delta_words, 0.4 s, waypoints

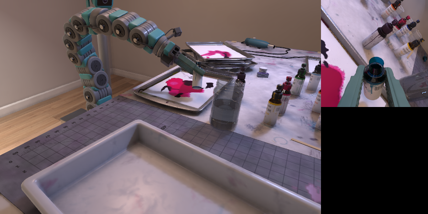R 135 241 703, 80 46 -37, -1 -61 -79, 30. Camera 1178, 1 46 89, 100 -2 0

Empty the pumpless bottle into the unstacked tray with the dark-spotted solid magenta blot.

R left 6 down 5 away 2 tipnear 16 ccw 6 tipleft 5 close 5
